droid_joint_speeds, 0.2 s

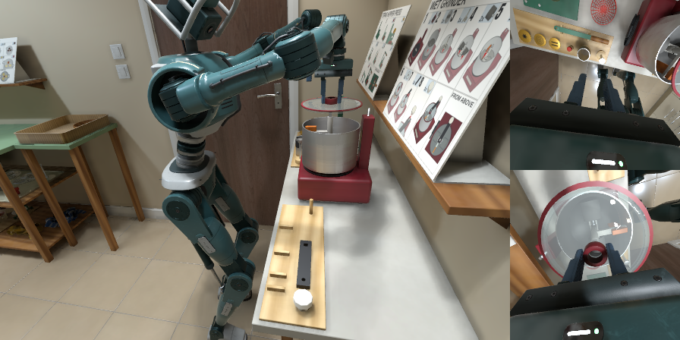R joints 107 13 -88 80 -75 99 -14, 467 -11 342, -1 -1 -100, -99 13 0, 39. L joints 113 52 -88 103 -71 107 -133, 420 246 375, -2 1 -100, -12 -99 -1, 32. Torso joints 437. Base. Camera 306 -905 551, -11 88 -45, 99 8 -7

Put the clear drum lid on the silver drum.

[-0.07, -0.04, -0.04, 0.02, -0.06, -0.07, 0.03, 1.00, 0.00, 0.02, 0.00, 0.01, 0.00, 0.00, -0.01, 0.71, 0.000, 0.000, 0.000, 0.00]
